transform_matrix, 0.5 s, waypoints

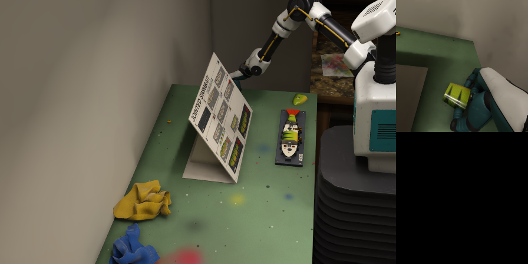R 558 -436 -2, 13 32 -94, 92 -38 0, 29, tips 17 17 107, 17 78 108, 7 43 67, -10 40 60, -21 40 54. Base. Camera 265 1283 1226, 19 -76 -63, -98 -20 -5
matrix: 0.358 0.924 0.135 0.558 0.866 -0.382 0.322 -0.436 0.349 0.002 -0.937 -0.002; gripper: 0.029; thumb: 0.017 0.017 0.107; index: 0.017 0.078 0.108; middle: 0.007 0.043 0.067; ring: -0.010 0.040 0.060; little: -0.021 0.040 0.054
base: 0.000 0.000 0.000

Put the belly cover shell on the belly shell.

matrix: 0.358 0.924 0.136 0.558 0.867 -0.383 0.321 -0.436 0.348 0.003 -0.937 0.016; gripper: 0.014; thumb: 0.017 0.029 0.104; index: 0.018 0.065 0.104; middle: 0.007 0.043 0.064; ring: -0.010 0.041 0.057; little: -0.021 0.041 0.052
